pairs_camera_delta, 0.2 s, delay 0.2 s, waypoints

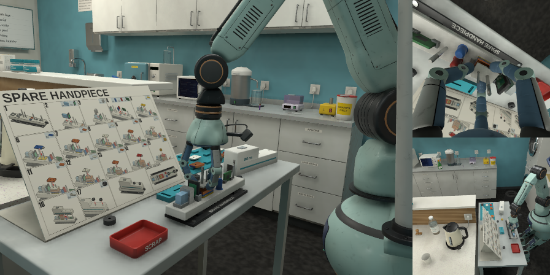R -4 101 761, -5 98 21, -55 15 -82, 31, tips 0 -22 146, 22 13 146, -20 12 147. Base. Camera 327, 4 -98 -22

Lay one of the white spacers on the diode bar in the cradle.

position x=+0 y=+8 z=+2 rotation rx=+0.5 ry=+0.5 rz=+0.4 grip=-15 thumb thumb_x=+0 thumb_y=+2 thumb_z=-1 index index_x=-7 index_y=-2 index_z=-2 middle middle_x=+7 middle_y=-2 middle_z=-2 | base forward=-1 left=+0 turn_left=+0.0
